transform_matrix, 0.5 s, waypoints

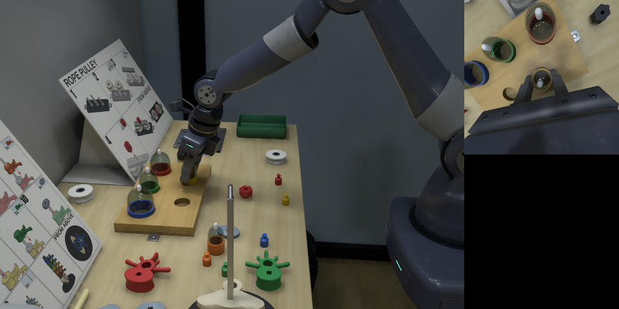R 613 -143 49, 29 -8 -95, -24 -97 1, 38. Base. Camera 424 756 558, 9 -89 -45, -100 -10 0
matrix: 0.928 -0.236 0.290 0.613 -0.222 -0.972 -0.078 -0.143 0.300 0.008 -0.954 0.049; gripper: 0.038
base: 0.000 0.000 0.000

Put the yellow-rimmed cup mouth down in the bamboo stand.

matrix: 0.928 -0.236 0.290 0.613 -0.222 -0.972 -0.078 -0.143 0.300 0.008 -0.954 0.040; gripper: 0.028
